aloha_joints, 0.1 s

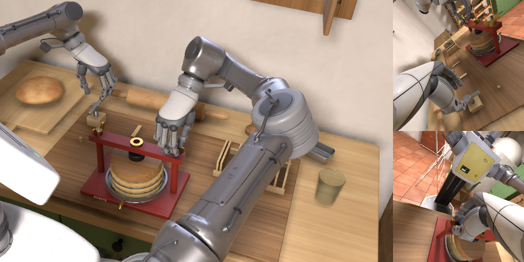R joints 104 44 -104 71 -32 98 55, 569 -100 183, -3 -1 -100, -95 30 2, 10, tips 16 37 134, 25 62 135, 7 63 135, -11 58 131. L joints 89 48 -76 54 131 -78 -69, 765 233 127, 0 0 -100, -1 100 0, 36, tips 14 -24 134, 25 -77 135, 7 -77 135, -12 -78 131. Torso joints 654. Base. Camera -257 -379 929, 75 21 -62, 33 -94 7
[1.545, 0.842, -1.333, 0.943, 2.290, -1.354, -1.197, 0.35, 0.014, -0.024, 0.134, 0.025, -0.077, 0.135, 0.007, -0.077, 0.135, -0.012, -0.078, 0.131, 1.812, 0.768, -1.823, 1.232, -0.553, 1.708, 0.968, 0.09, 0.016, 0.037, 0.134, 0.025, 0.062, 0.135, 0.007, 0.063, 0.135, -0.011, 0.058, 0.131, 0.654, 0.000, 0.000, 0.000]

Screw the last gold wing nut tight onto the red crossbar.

[1.545, 0.842, -1.334, 0.943, 2.290, -1.354, -1.197, 0.35, 0.015, -0.024, 0.133, 0.025, -0.077, 0.135, 0.007, -0.077, 0.135, -0.012, -0.078, 0.131, 1.812, 0.768, -1.823, 1.230, -0.554, 1.708, 0.968, 0.00, 0.015, 0.064, 0.123, 0.022, 0.046, 0.129, 0.007, 0.055, 0.131, -0.012, 0.058, 0.131, 0.654, 0.000, 0.000, 0.000]
